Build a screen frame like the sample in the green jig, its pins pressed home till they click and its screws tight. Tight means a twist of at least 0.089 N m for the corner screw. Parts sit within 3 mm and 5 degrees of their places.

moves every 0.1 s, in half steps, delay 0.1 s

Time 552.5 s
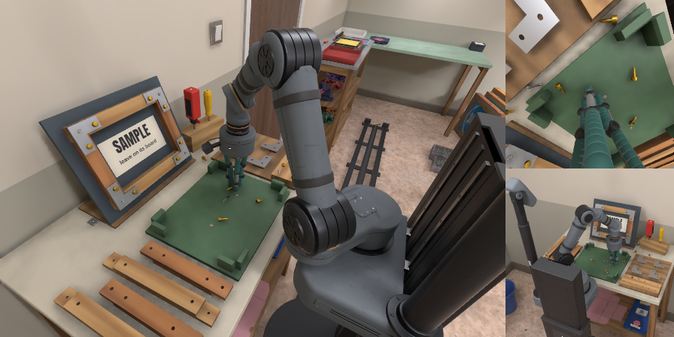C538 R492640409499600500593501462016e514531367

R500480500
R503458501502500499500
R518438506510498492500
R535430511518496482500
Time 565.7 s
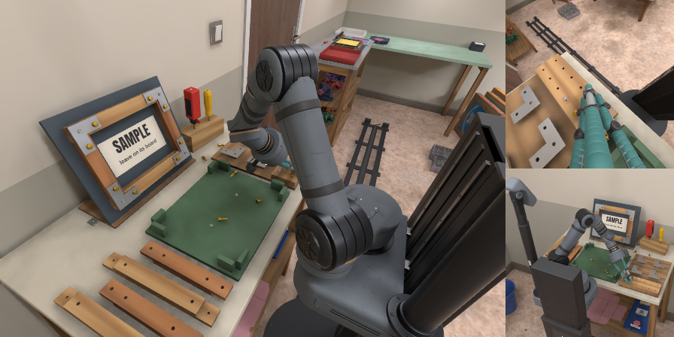C538 R542632429562566542575464445021e514536366

R458466513485488500500
R429476521472478501500
R406488529460466502500
R396496531453458502500
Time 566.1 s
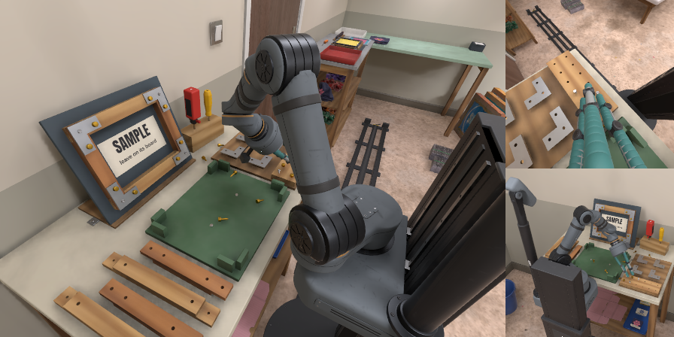C538 R533624431558571539580458457026e512532365

R398502530454454504500
R403504528456450508500
R409504525458448509500
R409502525461448510500
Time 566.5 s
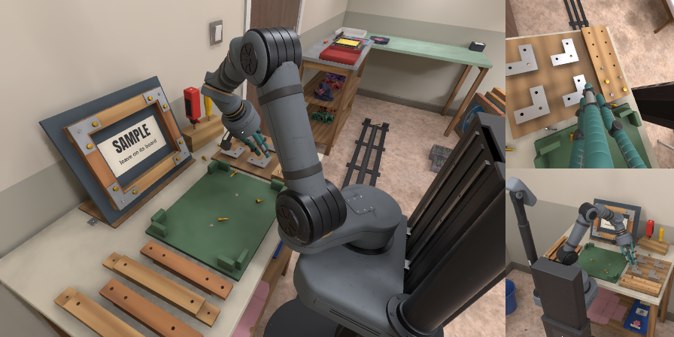C538 R511624437545584529588453502026e506531373

R409504525462446512500
R409504525465444515500
R409502525468444518500
R407504526471444519500
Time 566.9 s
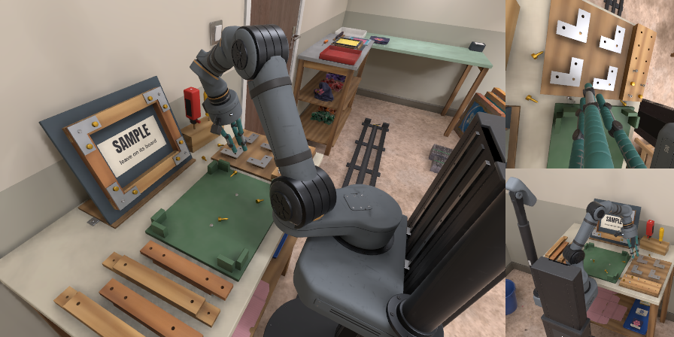C538 R491624442528594518580467550026e502533384

R401506528474442520500
R401516528478444520500
R407528526482450520500
R427538518485460517500
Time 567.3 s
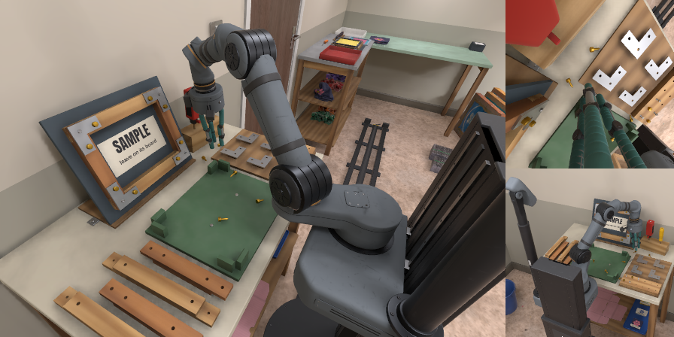C538 R470626448510599507554489583026e497538398

R459544511490472513500
R484538504498486510500e495520509
R497524499500496504500
R499512498
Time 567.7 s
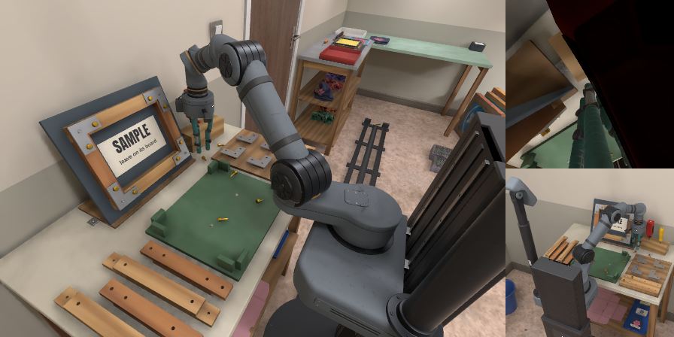C538 R459634451500600500535500594026e494546405

R501508502
R501504502
hold
hold
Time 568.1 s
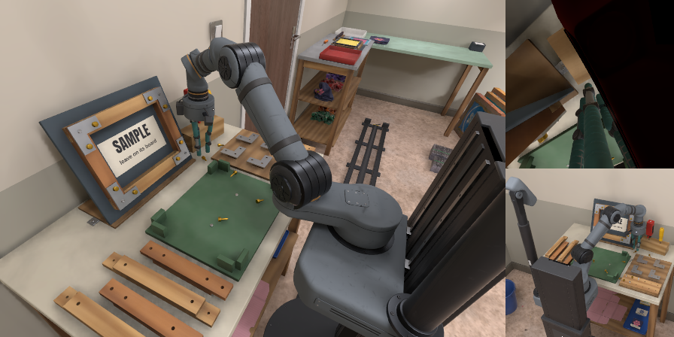C538 R459636451500600500534500594026e493546405

hold
hold
R500514500500506500500
R500528500500514500500
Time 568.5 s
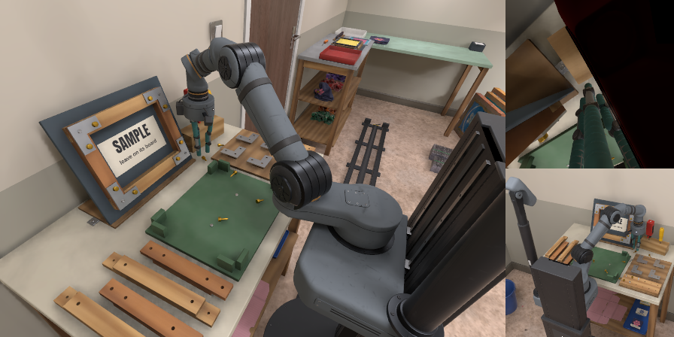C538 R459636450500600500535500594026e493546405

R500530500
R502524499501504502500
R500514500
R500504500500500500488
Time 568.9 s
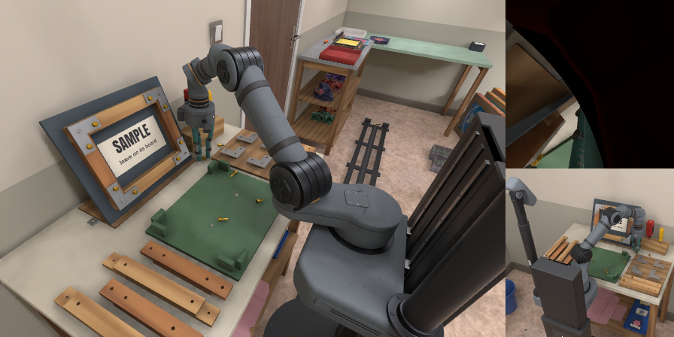C538 R459642450499600500541500591026e493549406

hold
R500502500
hold
hold
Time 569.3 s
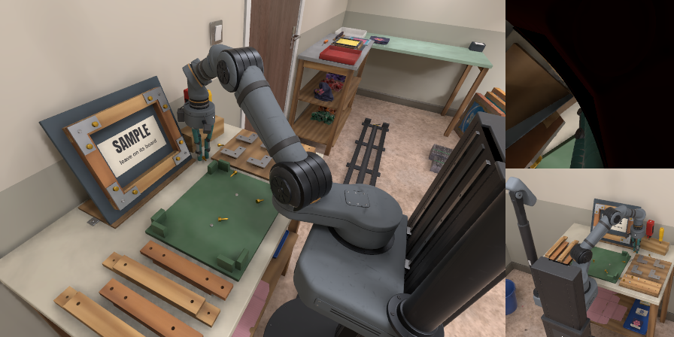C538 R459643450499600500541500591016e493549406

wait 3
R500480500
R503456501502502499500
R514430503507512495500
R534418503513524490500
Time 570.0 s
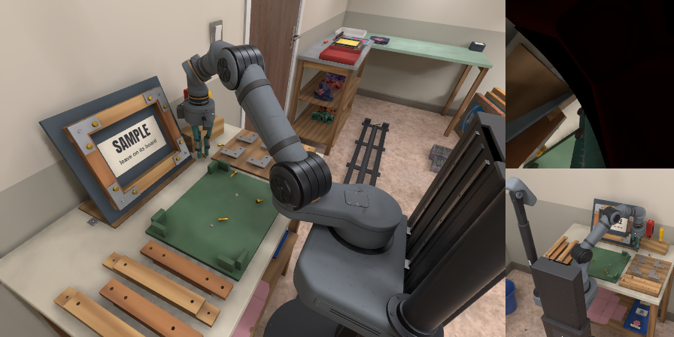C538 R459638450500600501541499591016e493547405

R570430506520536485500
R604452504525548483500
R621476504531552485500
R623492505535554485500
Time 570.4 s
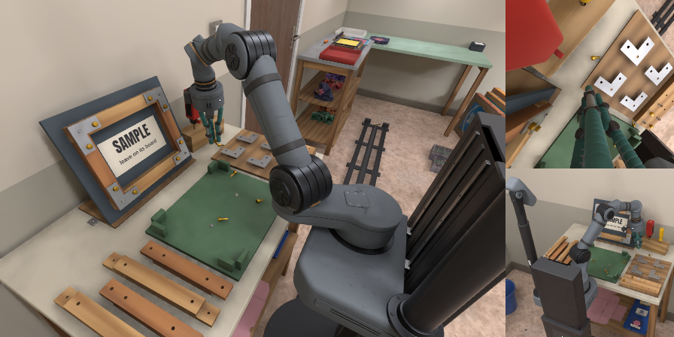C538 R474623451511598514563483576016e499537395

R622498505540556486500
R618500507541554489500
R619498504544552492500
R621498504545550494500e528506453
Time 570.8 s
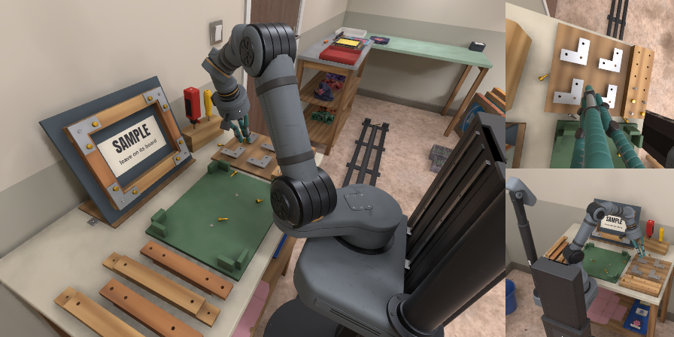C538 R501622453528590533585460536016e506531382

R623498505549546497500
R625500504549542499500
R616508503544538501500
R601518503536530502500
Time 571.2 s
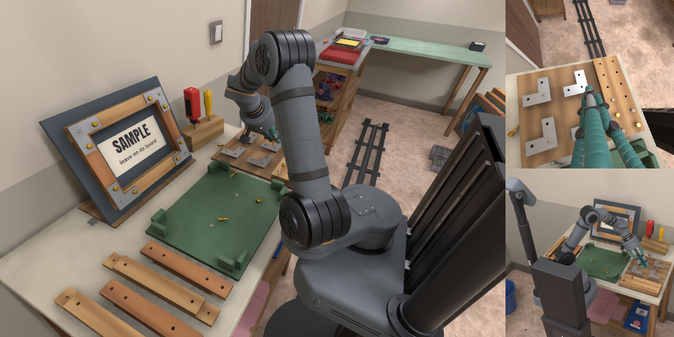C538 R528621454544574551589455489016e514533373

R570528501527518502500
R539534499518512501500
R516528498
R504520500
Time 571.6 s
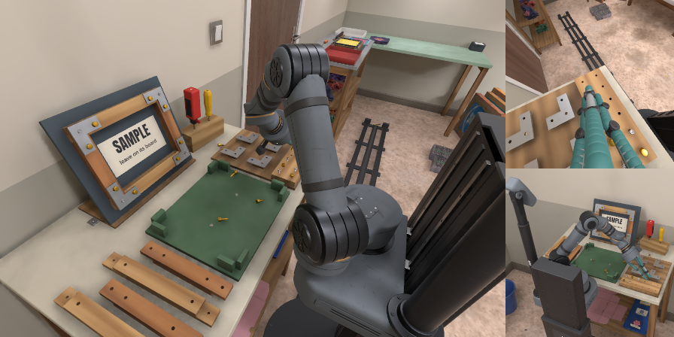C538 R544626455551564558586462466016e520538373

R500510500
R500504500
R500502500
hold
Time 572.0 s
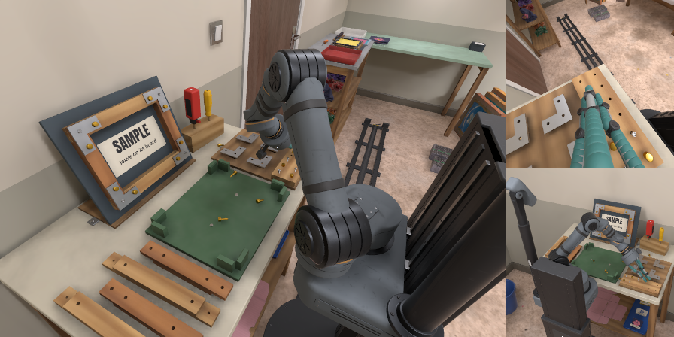C538 R544629455552563558586462465016e520540374

hold
hold
R502506499
R503510501
R500512500
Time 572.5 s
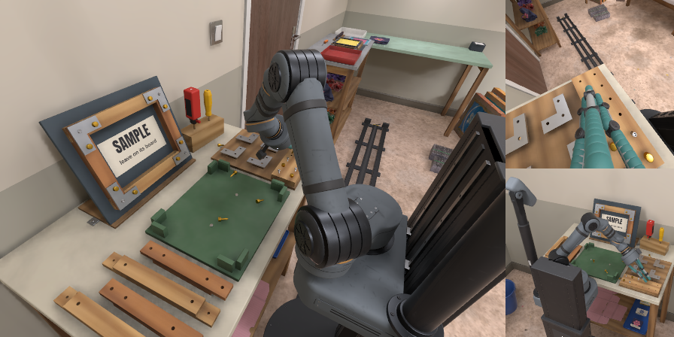C538 R544630455552563558586462465016e520540374

R497510497
R496504495
R495500493
R492498492
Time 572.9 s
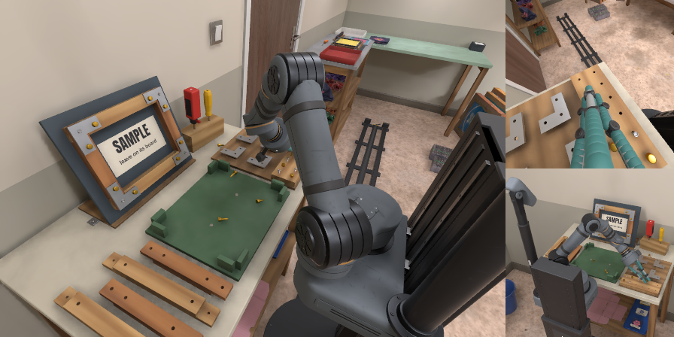C538 R544631454552563558586462465016e519541374

R492500490
R492502492
R495504493
R495506493
